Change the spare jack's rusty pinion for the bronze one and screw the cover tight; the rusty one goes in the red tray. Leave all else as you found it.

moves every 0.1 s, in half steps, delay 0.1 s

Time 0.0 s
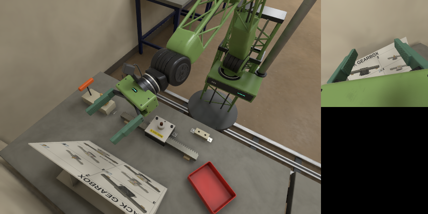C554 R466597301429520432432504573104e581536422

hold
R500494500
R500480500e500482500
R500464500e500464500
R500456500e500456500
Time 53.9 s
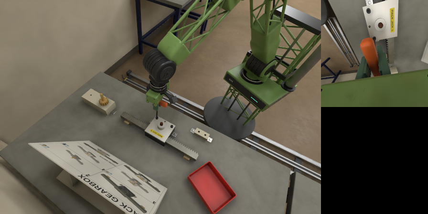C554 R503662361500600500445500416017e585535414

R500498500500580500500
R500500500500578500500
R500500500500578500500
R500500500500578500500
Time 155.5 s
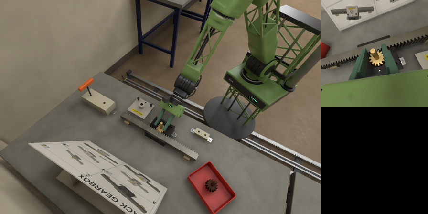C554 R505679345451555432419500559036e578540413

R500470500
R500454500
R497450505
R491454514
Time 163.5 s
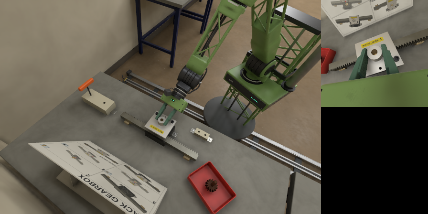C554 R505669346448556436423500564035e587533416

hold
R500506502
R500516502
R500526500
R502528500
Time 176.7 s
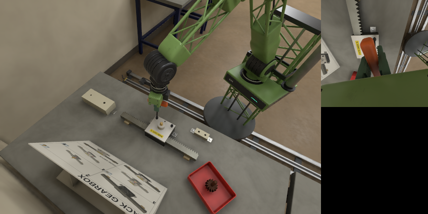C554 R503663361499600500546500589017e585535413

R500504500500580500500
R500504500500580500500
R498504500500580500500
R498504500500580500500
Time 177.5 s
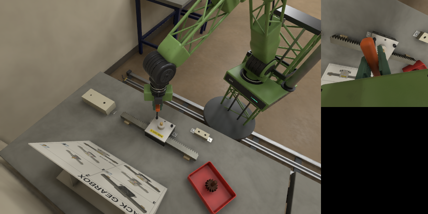C554 R503663361500600500599500490017e584536413

R499498502500534500500
R500488500502506500500
R500484500502472500500
R500490500500440500500
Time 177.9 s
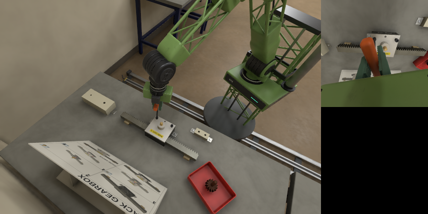C554 R503661361500600501599500484017e585535413

R500500500500424500500
R500500500500420500500
R500500500500418500500
R500500500500420500500
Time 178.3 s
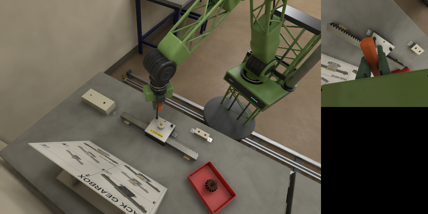C554 R503661361500600501590500543017e585535413

R502500500500422500500
R502500500500422500500
R500500500500422500500
R500500502500422500500
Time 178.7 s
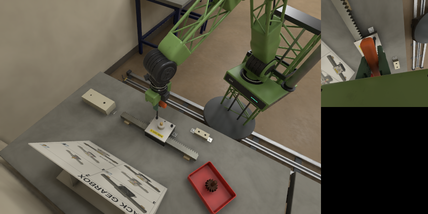C554 R503661361500600501556500583017e585535413

R500498502500422500500
R500498500500422500500
R500500500498422500500
R500500500498422500500
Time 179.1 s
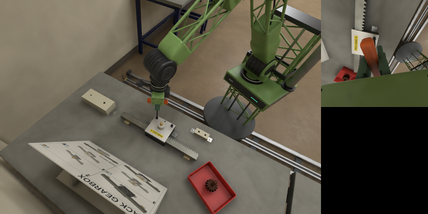C554 R503661361500600500500500600017e585535413

R500502500500436500500
R500510500500468500500
R500512500500492500500
R500508500
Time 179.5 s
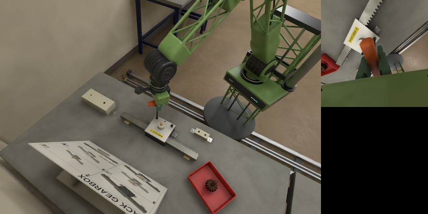C554 R503663361500600499463500593017e585535413

R500506500
hold
hold
R500502500500534500500
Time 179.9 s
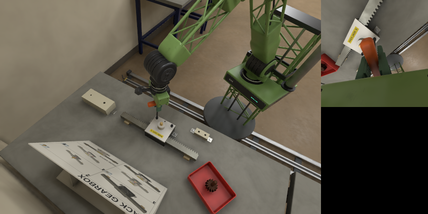C554 R503663361499600499464500593017e585535413

R500502500500568500500
R500502500500580500500
R500502500502580500500
R500502500502580500500
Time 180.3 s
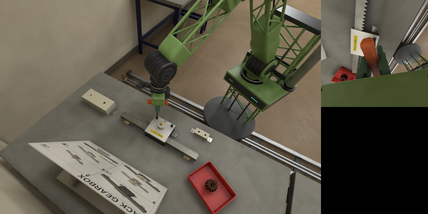C554 R503663361499600500511500599017e585535413

R500502500500580500500
R500502500500580500500
R498502500500580498500
R498502500500580498500
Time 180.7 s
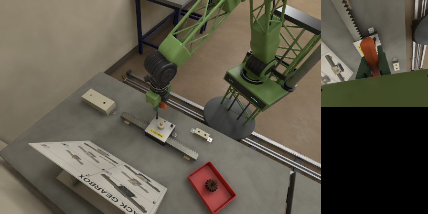C554 R503663361500600500572500570017e584536413

R500502500500580500500
R500502500502580501500
R500502500502580500500
R498502500500580498500
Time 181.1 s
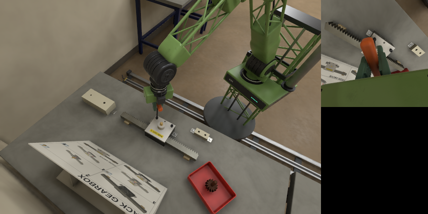C554 R503663361500600501599500515017e584536413

R499502502500580500500
R500502502500580500500
R500502500502580500500
R500502500502580500500
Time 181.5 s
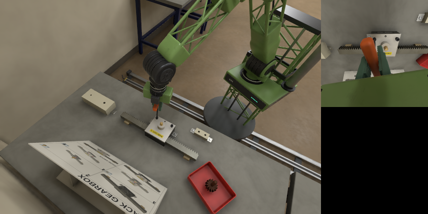C554 R503663361500600500590500456017e584536413

R500502502500580500500
R500502502500580500500
R500502500501580498500
R500502500502578500500
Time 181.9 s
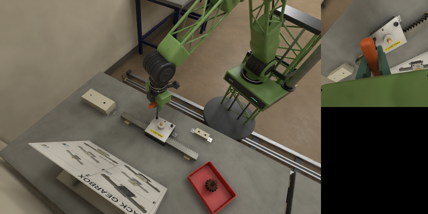C554 R503663361501600500548500412017e584536413

R500502502500578500500
R500502502500580500500
R500502502500580498500
R500502500500580500500
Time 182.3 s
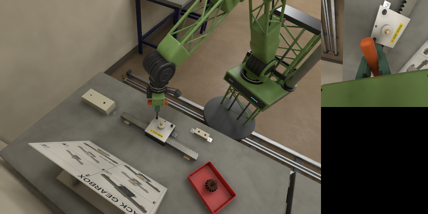C554 R503663361500600499489499401017e584536413

R500502500502580500500
R500502500500580500500
R500502502500580498500
R500502500500580500500
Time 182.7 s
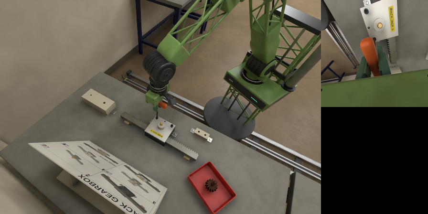C554 R503663361500600499439499421017e584536413

R502502500502580500500
R500502500500580500500
R500502500500580498500
R500502500500578500500
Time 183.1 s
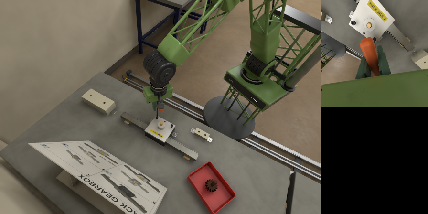C554 R503663361500600499405500470017e584536413

R502502500500574500500
R500502500500562500500
R500500500500544500500
R500492500500516500500
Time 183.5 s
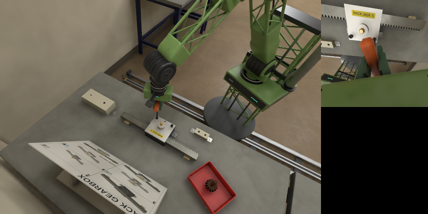C554 R503663361500600499403500524017e584535413

R500484500500486500500
R500486500500454500500
R500496500500430500500
R500500500500422500500
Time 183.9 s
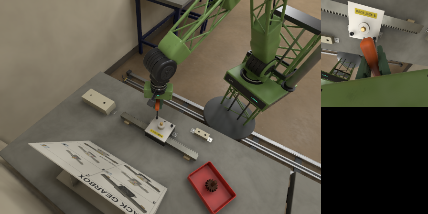C554 R503661361500600499400500494017e585535414

R500500500500422500500
R500500500500422500500
R498500500500422500500
R498500500500422500500
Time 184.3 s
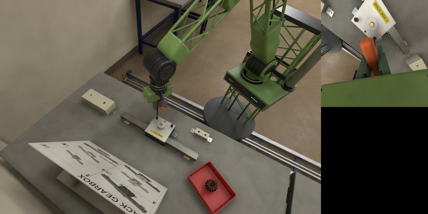C554 R503661361500600499421500438017e585535414

R500500500500420500500
R500500500500420500500
R500500500500420500500
R500500500500418500500
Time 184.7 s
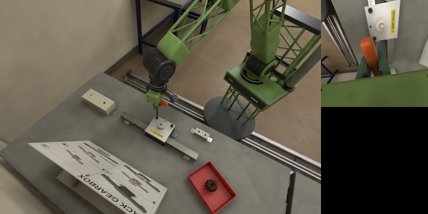C554 R503661361501600499471500404017e585535414

R500500500500418500500
R500498500500418500500
R500500498500418500500
R500500498500418500500
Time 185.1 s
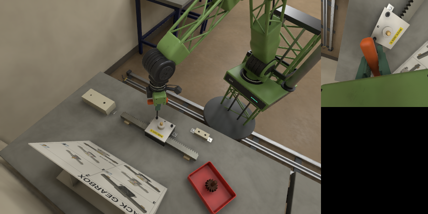C554 R503661361501600500526500403017e584535414

R500500500500418500500
R500500500500420500500
R502500500500420500500
R502500500500418500500
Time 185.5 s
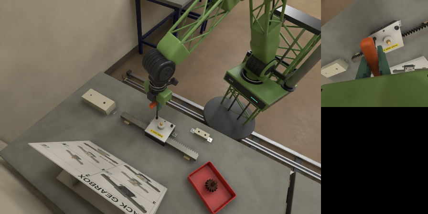C554 R503661361501600500577500437017e584535413

R500498500500418500500
R500500500500418500500
R500500500500418500500
R500500500500418500500
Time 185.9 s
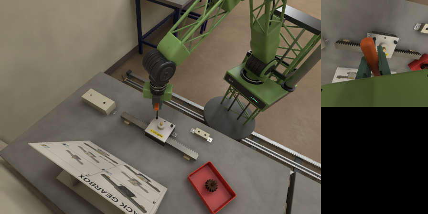C554 R503661361501600501600499502017e585535413

R500500500500420500500
R500500500500420500500
R500498500498420500500
R502500500498422500500
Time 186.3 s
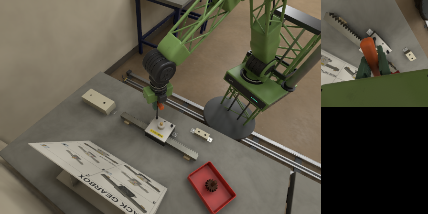C554 R503661361500600500580500560017e585535413

R502500500500422502500
R500500500500422502500
R500498500500422500500
R500500500500422500500
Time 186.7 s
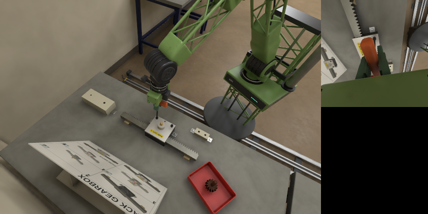C554 R503661361499600500532500595017e585535413

R500500500500422500500
R500500502500420500500
R500500500500422500500
R500504500500446500500
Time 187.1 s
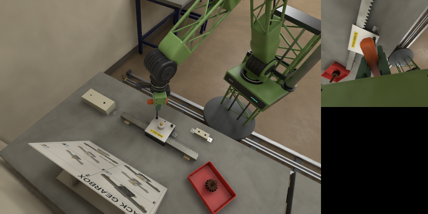C554 R503662361499600500473500596017e585535414

R500510500500478500500
R500512500
R500508500
R500504500500500500500
